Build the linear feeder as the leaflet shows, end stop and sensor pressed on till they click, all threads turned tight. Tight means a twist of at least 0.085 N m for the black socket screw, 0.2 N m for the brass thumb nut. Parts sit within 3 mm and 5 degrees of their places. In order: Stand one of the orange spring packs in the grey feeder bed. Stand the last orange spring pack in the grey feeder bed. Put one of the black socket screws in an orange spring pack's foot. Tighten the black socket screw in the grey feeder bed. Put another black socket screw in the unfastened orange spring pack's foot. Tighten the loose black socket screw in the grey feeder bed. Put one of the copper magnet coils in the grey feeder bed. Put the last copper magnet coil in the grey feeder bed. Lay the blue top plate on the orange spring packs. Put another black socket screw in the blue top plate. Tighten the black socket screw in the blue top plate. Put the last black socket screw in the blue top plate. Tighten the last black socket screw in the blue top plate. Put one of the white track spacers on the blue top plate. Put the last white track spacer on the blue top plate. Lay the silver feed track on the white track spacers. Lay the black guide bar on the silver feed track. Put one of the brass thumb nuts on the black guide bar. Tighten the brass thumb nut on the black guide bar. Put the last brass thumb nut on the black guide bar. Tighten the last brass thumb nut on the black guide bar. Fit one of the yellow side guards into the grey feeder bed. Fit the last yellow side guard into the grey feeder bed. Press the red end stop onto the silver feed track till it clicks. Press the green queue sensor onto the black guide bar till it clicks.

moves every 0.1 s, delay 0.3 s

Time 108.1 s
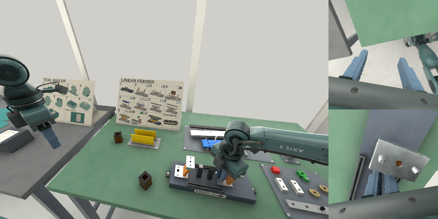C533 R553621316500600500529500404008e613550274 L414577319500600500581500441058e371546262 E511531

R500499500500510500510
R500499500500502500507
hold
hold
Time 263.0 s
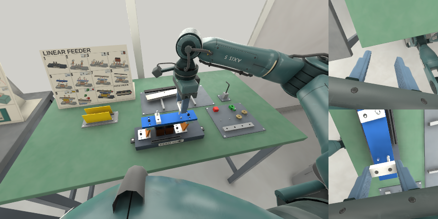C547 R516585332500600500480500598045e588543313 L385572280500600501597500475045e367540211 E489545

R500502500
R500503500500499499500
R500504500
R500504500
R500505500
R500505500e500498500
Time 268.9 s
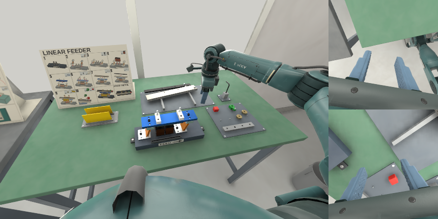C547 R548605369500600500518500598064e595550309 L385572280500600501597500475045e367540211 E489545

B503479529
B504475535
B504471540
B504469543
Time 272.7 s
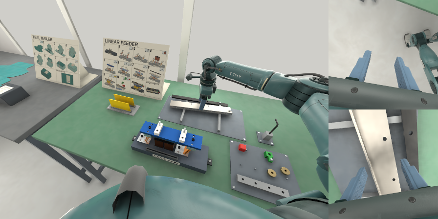C547 R548616369500600500518500598064e594555309 L385572280500600501597500475045e367540211 E489545

hold
R500501500
R500500500501500500477
hold
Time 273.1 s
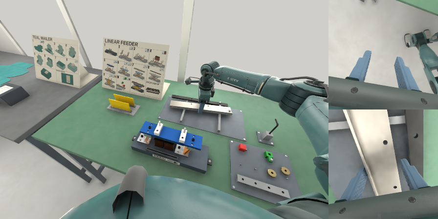C547 R548622369500600500518500598064e593557309 L385572280500600501597500475045e367540211 E489545

R500500500500500500500
hold
hold
hold
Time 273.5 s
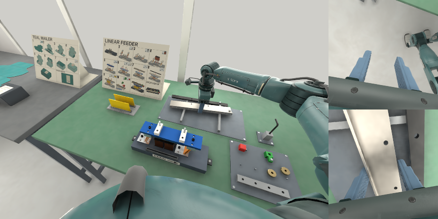C547 R548622369500600500518500598052e594557309 L385572280500600501597500475045e367540211 E489545

R500494500
R499486500
R496473497
R493462491500501500500
R487456483500502500500
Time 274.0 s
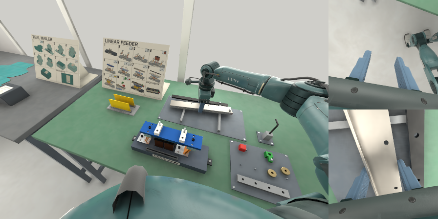C547 R548621368500600500518500598052e594557309 L385572280500600501597500475045e367540211 E489545

R482456476500503500500
R477459469499503500500
R474463465499504500500
R471468462500504500500
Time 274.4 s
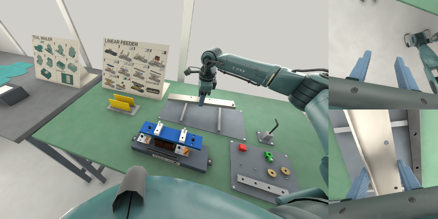C547 R544605363500600500520500598052e596551309 L385572280500600501597500475045e367540211 E489545

R470472460500504500500
R471478462499504500500
R473485465499504500500
R477493471500503500500
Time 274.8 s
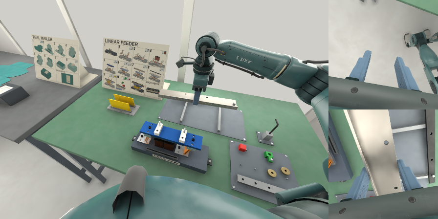C547 R532589347500600501526499597052e597546309 L385572280500600501597500475045e367540211 E489545

R483498477500502501500
R489503486
R495505493
R498503498e500499500
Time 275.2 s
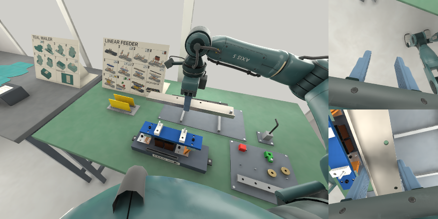C547 R522584333500600501531499595052e593544311 L385572280500600501597500475045e367540211 E489545

Re500498500
R500499500
hold
R500499500
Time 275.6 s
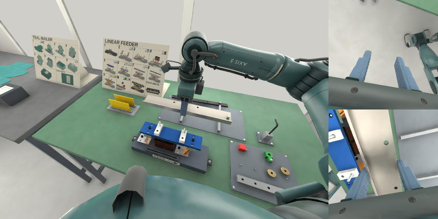C547 R519587330500600500532500595052e592545312 L385573280500600501597500475045e367540211 E489545

hold
R500498499 Le500505502
R498495497
R495491493
R488489483500501500500
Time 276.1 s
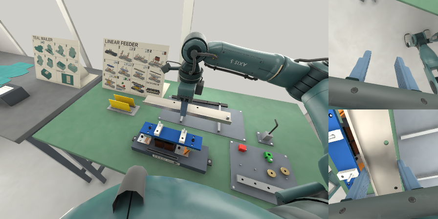C547 R519587330500600500532500595052e592545312 L385573280500600501597500475045e367540211 E489545

R481492473e488490506 Le499500500
R478496468e484487507
R478501468e482492507
R482506473e484498506
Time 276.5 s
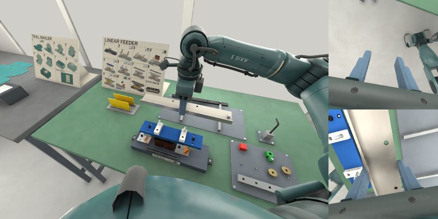C547 R517582327500600500532500595052e590543313 L385571280500600501597500475045e366540211 E489545

R487509479
R492508488
R496507494
R499504499
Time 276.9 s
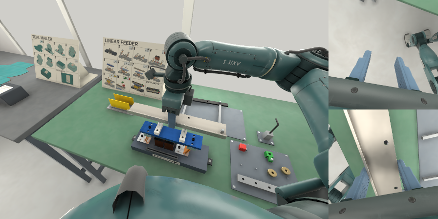C547 R508583313500600500532500595052e583540316 L385571280500600501597500475045e367540211 E489545

R500501500
hold
hold
hold
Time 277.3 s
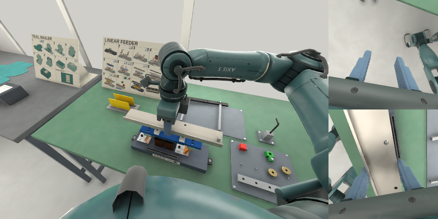C547 R506586310500600500532500595052e580541316 L385571280500600501597500475045e367540211 E489545

R500501500
R500503500
R500504500
R500505500
R500505501
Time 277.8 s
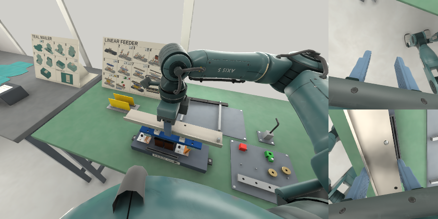C547 R506587310500600500532500595052e580542316 L385571280500600501597500475045e367540211 E489545

R500504501
R500504501
R500505500
R500505500
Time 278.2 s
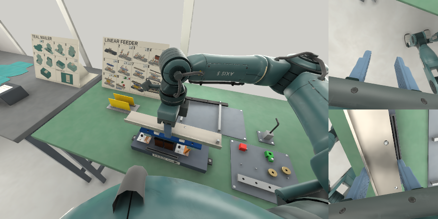C547 R506589310500600500532500595052e581543316 L385571280500600501597500475045e367540211 E489545

R500504500
R500503501
R500502501
R500502501
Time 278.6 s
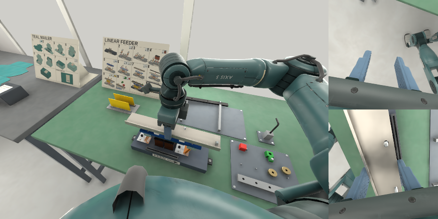C547 R506592310499600500532500595052e581544316 L385571280500600501597500475045e367540211 E489545

R500502500
hold
hold
R500499500500500500500
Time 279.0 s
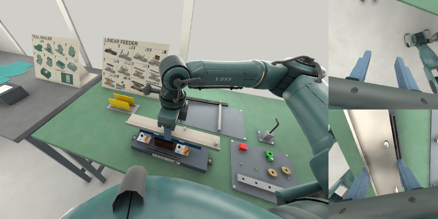C547 R506593310499600500532500595052e581545316 L385571280500600501597500475045e367540212 E489545

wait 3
R500500500500500500510
R500500500500500500508
hold
hold
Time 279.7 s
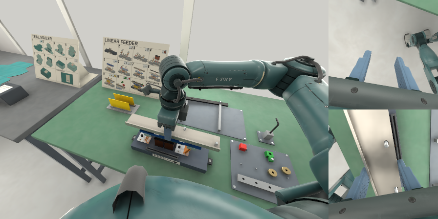C547 R506593310500600500532500595053e581545316 L385571280500600501597500475045e367540211 E489545

R500498500
R500493500
R499487500
R500482501
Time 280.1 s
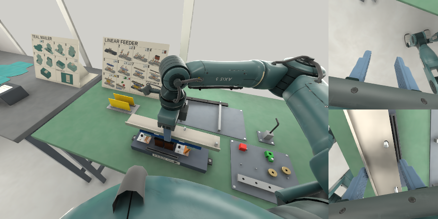C547 R506593310500600500532500595060e581545316 L385571280500600501597500475045e367540211 E489545

R503481506
R511487517
R519494529499499500500
R526500540499498500500
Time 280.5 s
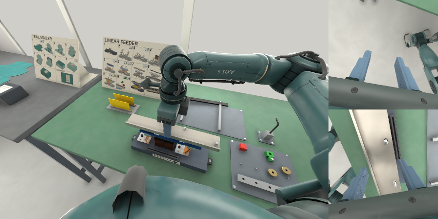C547 R506587310500600500532500595060e581542316 L385571280500600501597500475045e367540211 E489545

R530505548500497500500
R532508551501497500500
R532510550501497500474
R532513550500497500500
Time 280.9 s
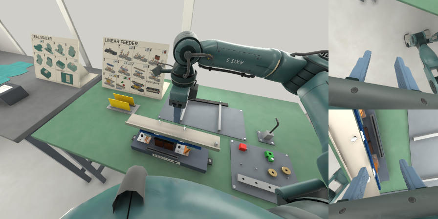C547 R515585325500600499530501595060e588541314 L385571280500600501597500475045e367540211 E489545

R532515550500498500500
R532517550501498500500
R531520549501497499500
R530523548501497499500
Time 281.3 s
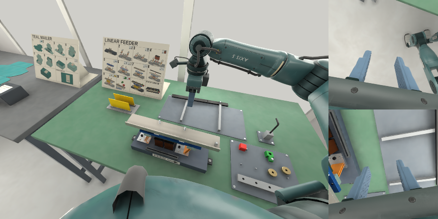C547 R529590347500600499526501597045e594544310 L385571280500600501597500475045e367540211 E489545

R528526546501497500500
R525529541
R520531533501498500500
R513530523
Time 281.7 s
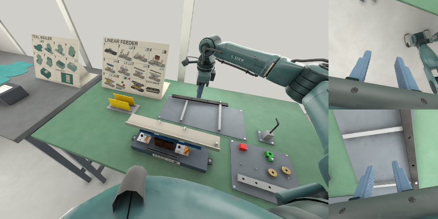C547 R543599369500600499522501598034e592546311 L385571280500600501597500475045e367540211 E489545

R508525514
R503518507
R500511503
hold
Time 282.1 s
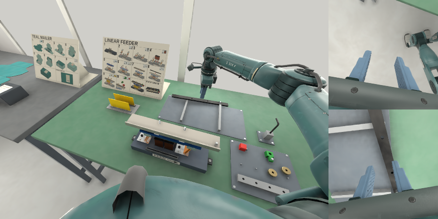C547 R551612381500600499520501598034e585551314 L385571280500600501597500475045e367540211 E489545

hold
hold
R505496499
R512492499500499500500
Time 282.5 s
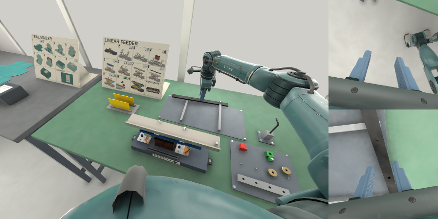C547 R552616383500600500520500598034e583553315 L385571280500600501597500475045e367540211 E489545

R524492497500498500500
R535495496500497500500
R537499496500497500500
R530504497500498500500
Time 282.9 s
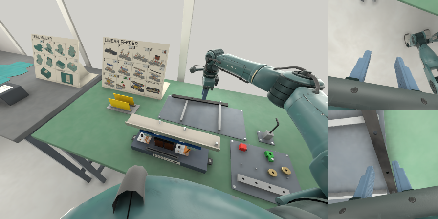C547 R555614382500600500519500598034e585553314 L385571280500600501597500475045e367540211 E489545

R519508498500499500500
R510508499
R504505500
hold
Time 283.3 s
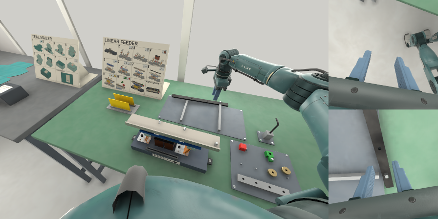C547 R570614381500600500515500599034e594552310 L385571280500600501597500475045e367540211 E489545

hold
hold
R496496500
R490493501500500501500
R479494503500500503500
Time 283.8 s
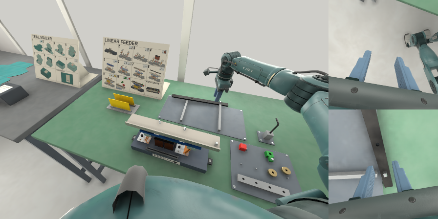C547 R571616381500600500515500599034e595553309 L385571280500600501597500475045e367540211 E489545

R469498504501500504500
R463503505501500504500
R465509505501500504500
R474514504500500503500
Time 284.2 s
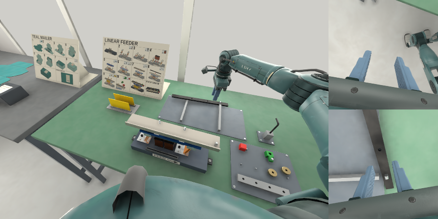C547 R567614381498600500515500599034e593552310 L385571280500600501597500475045e367540211 E489545

R485517503500501502500
R492514501
R497509500
R500504500
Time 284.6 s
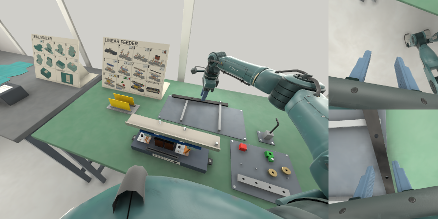C547 R552617383493600501515500599034e586555313 L385571280500600501597500475045e367540211 E489545

hold
hold
R500500500500500500477
hold
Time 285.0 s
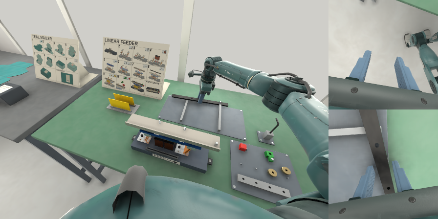C547 R550622384492600501516500599034e584557314 L385571280500600501597500475045e367540211 E489545

hold
hold
hold
hold
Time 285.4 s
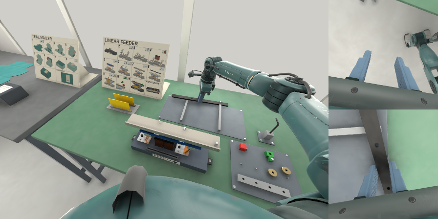C547 R550622384492600501516500599022e584557314 L385571280500600501597500475045e367540211 E489545

R500494500
R500486500
R498476497
R495468492
R489461481500501499500e518482494
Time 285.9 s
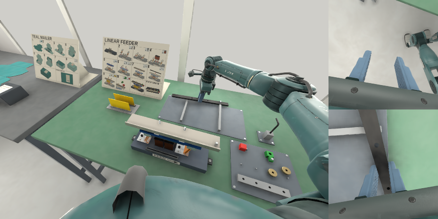C547 R550620383492600501516500599021e584556314 L385571280500600501597500475045e367540211 E489545

R483458470499503499500e520480493
R478461461499503499500
R475466457499503498500
R473470454499504498500
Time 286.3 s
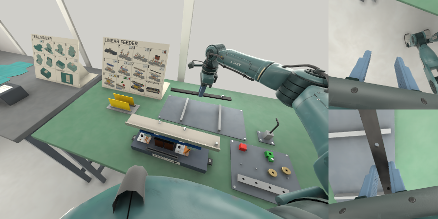C547 R547605377493600502517499599021e589551312 L385571280500600501597500475045e367540211 E489545

R472474452498504498500
R471478450498504498500
R471481450499504498500
R472486452499504498500
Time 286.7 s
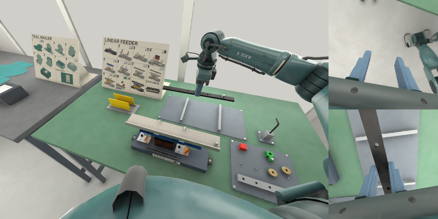C547 R536590358495600502523499597021e596544309 L385571280500600501597500475045e367540211 E489545

R474490456499504498500
R478495462498503499500
R483500471499502499500
R489505482
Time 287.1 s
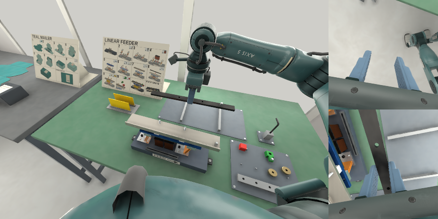C547 R524583337499600501529499596021e595541310 L385571280500600501597500475045e367540211 E489545

R495507491499501500500
R498504496
R499501499
hold
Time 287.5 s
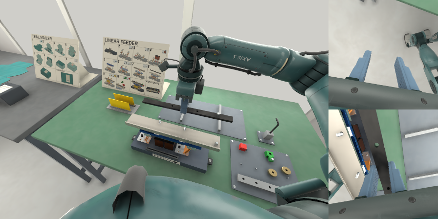C547 R518583326500600500531499595021e591541312 L385571280500600501597500475045e367540211 E489545

hold
R497497497
R493494493
R486494485
R480497478
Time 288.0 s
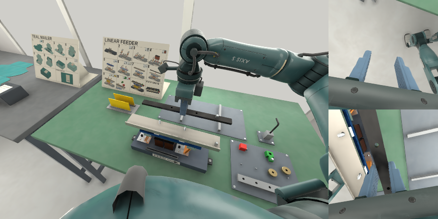C547 R518584325500600500532500595021e591541312 L385571280500600501597500475045e367540211 E489545

R479502478e483495507
R483506482e484499506
R489507489e489504504
R495507495e496504502
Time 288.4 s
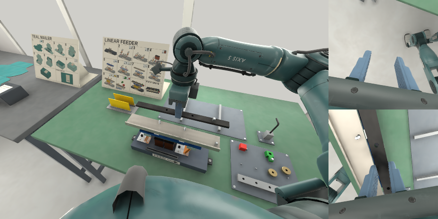C547 R512582319500600500532500595021e586540314 L385571280500600501597500475045e367540211 E489545

R499505498e499503499
hold
R500500500
hold
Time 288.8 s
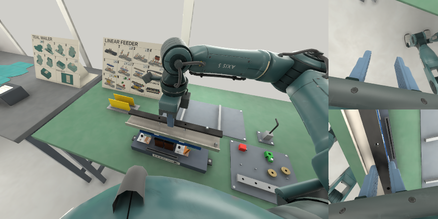C547 R507586314500600500532500595021e581542316 L385572280500600501597500475045e367540211 E489545

hold
R500502500
R500504500
R500504500
R500505500
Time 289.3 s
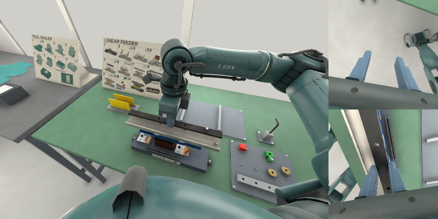C547 R506586314500600500532500595021e581542316 L385571280500600501597500475045e367540211 E489545

R500507500
R500500500
hold
hold
hold
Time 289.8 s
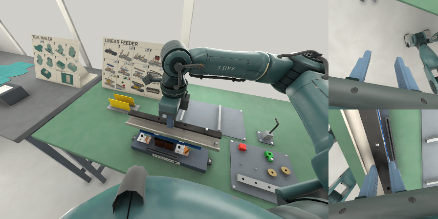C547 R506587314500600500532500595021e581542316 L385571280500600501597500475045e367540212 E489545

hold
hold
R502495502
R505490505
R512489513
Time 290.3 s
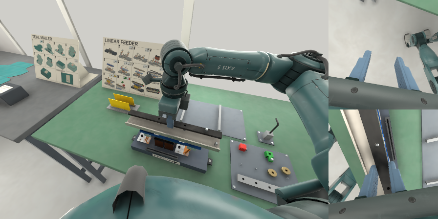C547 R506587314500600500532500595021e581542316 L385571280500600501597500475045e367540211 E489545

R519492521
R522497524
R519502521
R512505514
